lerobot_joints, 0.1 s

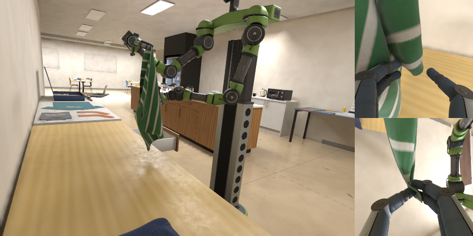R joints 4 45 83 75 -91 -152, 629 -41 1456, -46 84 -29, -88 -48 0, 0, tips 0 -2 141, 12 4 144, -12 5 145. L joints -45 6 88 -43 -28 146, 601 -91 1117, 91 26 -34, 26 -96 -3, 47, tips 0 33 145, 12 -31 147, -12 -31 147. Torso joints 835. Base. Camera 1131 1012 1309, -56 -81 -21, -83 55 7
{"right_j1.pos": 4.0, "right_j2.pos": 45.4, "right_j3.pos": 82.9, "right_j4.pos": 74.5, "right_j5.pos": -91.2, "right_j6.pos": -152.2, "right_grip.pos": 0, "right_thumb_x.pos": 0.0, "right_thumb_y.pos": -2.2, "right_thumb_z.pos": 141.4, "right_index_x.pos": 11.5, "right_index_y.pos": 4.1, "right_index_z.pos": 144.0, "right_middle_x.pos": -11.5, "right_middle_y.pos": 5.3, "right_middle_z.pos": 144.5, "left_j1.pos": -45.3, "left_j2.pos": 6.2, "left_j3.pos": 88.0, "left_j4.pos": -42.7, "left_j5.pos": -27.7, "left_j6.pos": 146.4, "left_grip.pos": 37, "left_thumb_x.pos": 0.0, "left_thumb_y.pos": 32.8, "left_thumb_z.pos": 145.3, "left_index_x.pos": 11.5, "left_index_y.pos": -31.5, "left_index_z.pos": 146.6, "left_middle_x.pos": -11.5, "left_middle_y.pos": -31.4, "left_middle_z.pos": 146.5, "t1.pos": 834.9, "forward.pos": 0.0, "left.pos": 0.0, "turn_left.pos": 0.0}

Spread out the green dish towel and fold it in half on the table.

{"right_j1.pos": 4.0, "right_j2.pos": 45.4, "right_j3.pos": 82.9, "right_j4.pos": 74.6, "right_j5.pos": -91.2, "right_j6.pos": -152.3, "right_grip.pos": 0, "right_thumb_x.pos": 0.0, "right_thumb_y.pos": 15.4, "right_thumb_z.pos": 130.4, "right_index_x.pos": 11.5, "right_index_y.pos": -11.5, "right_index_z.pos": 135.6, "right_middle_x.pos": -11.5, "right_middle_y.pos": -10.9, "right_middle_z.pos": 136.1, "left_j1.pos": -44.6, "left_j2.pos": 6.0, "left_j3.pos": 88.5, "left_j4.pos": -41.2, "left_j5.pos": -27.4, "left_j6.pos": 144.6, "left_grip.pos": 43, "left_thumb_x.pos": 0.0, "left_thumb_y.pos": 36.9, "left_thumb_z.pos": 145.2, "left_index_x.pos": 11.5, "left_index_y.pos": -35.5, "left_index_z.pos": 146.5, "left_middle_x.pos": -11.5, "left_middle_y.pos": -35.1, "left_middle_z.pos": 146.5, "t1.pos": 835.0, "forward.pos": 0.0, "left.pos": 0.0, "turn_left.pos": 0.0}
